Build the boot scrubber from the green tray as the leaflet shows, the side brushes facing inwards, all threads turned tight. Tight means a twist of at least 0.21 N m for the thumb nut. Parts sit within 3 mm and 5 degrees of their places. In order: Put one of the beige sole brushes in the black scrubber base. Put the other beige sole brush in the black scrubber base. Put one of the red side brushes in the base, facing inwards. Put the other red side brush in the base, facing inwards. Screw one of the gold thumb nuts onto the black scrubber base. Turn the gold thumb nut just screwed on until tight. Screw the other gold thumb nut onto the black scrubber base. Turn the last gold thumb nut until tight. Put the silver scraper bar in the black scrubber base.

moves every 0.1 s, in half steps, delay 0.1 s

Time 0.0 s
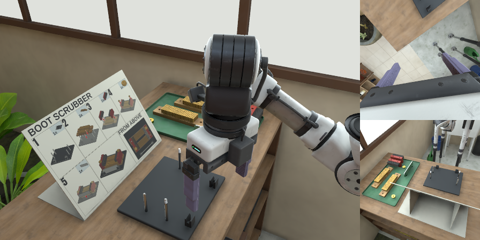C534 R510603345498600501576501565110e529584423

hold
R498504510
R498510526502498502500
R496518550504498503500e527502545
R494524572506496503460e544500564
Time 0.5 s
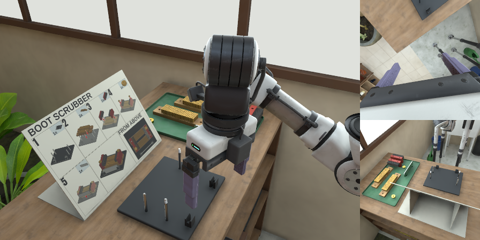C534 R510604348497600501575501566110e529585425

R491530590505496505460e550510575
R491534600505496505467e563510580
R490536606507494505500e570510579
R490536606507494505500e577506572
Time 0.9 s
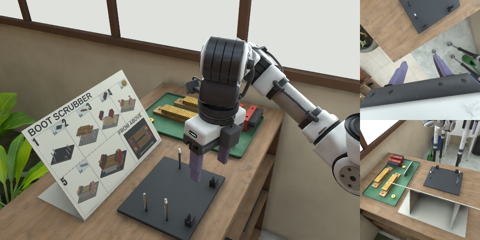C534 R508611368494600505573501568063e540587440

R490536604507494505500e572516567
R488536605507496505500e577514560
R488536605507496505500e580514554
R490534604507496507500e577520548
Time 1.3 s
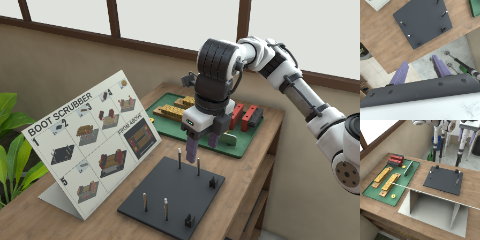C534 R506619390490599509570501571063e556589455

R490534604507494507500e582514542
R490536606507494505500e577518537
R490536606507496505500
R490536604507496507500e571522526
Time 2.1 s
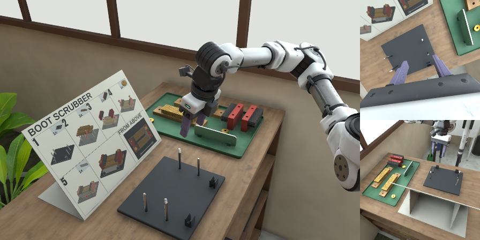C534 R502634434479596516564501577063e587598469

R490534604507494507500
R490534604507494507500
R490536604507496507500
R490536606507496507500
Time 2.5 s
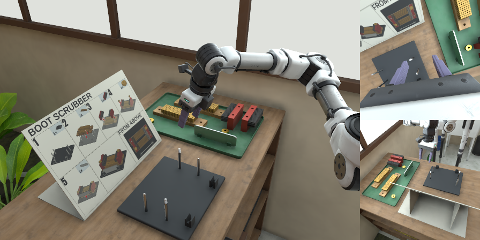C534 R500642456474595519561501579063e597607472

R490534604507496507500
R490534604505494507500
R490534604505494507500
R490534606507496507500
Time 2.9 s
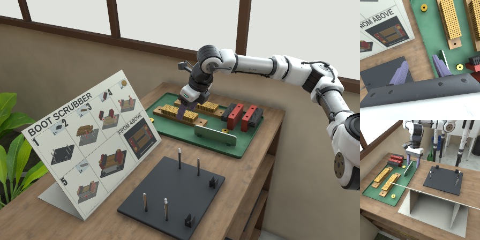C534 R498649478469593521558500582063e603614474

R490534604507496507500
R490534604505496507500
R490534604505494509500
R488534604507494509500
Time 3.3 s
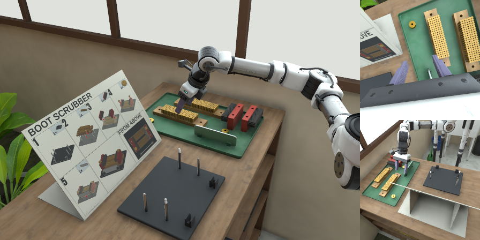C534 R496657500464590523555500584063e604621474

R489534598505496507500
R489530589505496507500
R492522572
R494514550503498505500
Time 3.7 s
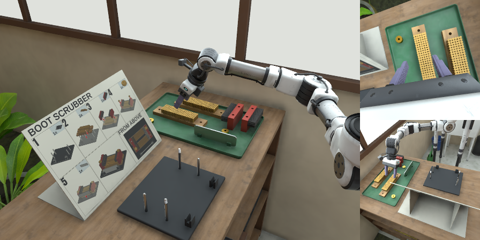C534 R494664520459588525551500586063e602627474

R496508526
hold
hold
R498498500
hold
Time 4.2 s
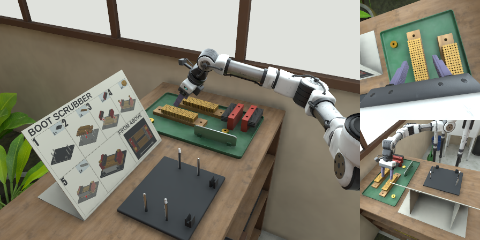C534 R493666525457587525551500586063e600629474

R496502499
R489510492
R484522489
R485538493
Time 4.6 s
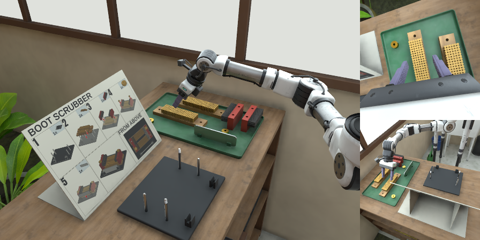C534 R491667524457587525551500586063e599629474

R492550501
R495556503
R495552503
R496546501
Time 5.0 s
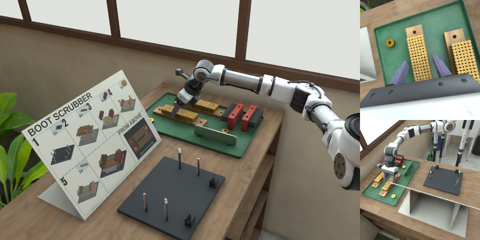C534 R490677524457587525551500586063e598633474

R498534502
R500518500
R500506500
hold
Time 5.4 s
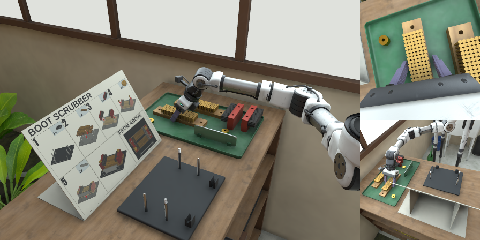C534 R489683524457587525551500586063e597637474

R500500500500498500460
R500500500500498500460
R500500500500500500460
hold
R500500500500500500460
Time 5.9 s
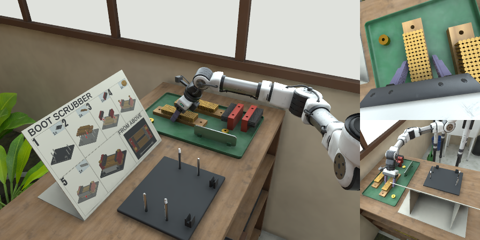C534 R489683524457587525550500586054e597637474

R500500500500500500490
R500500500500500500490
R500500500500500500490
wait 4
R503486494
R509468485e514494500
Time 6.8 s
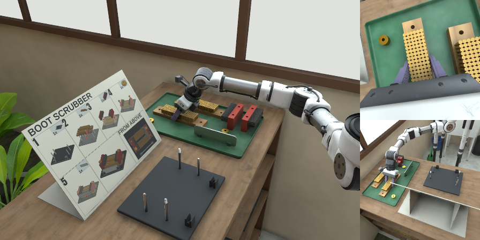C534 R489683524457587525550500586049e597637474

R516450464500490500500
R526442444500480500500
R531440426500472500500
R533442416500466500500
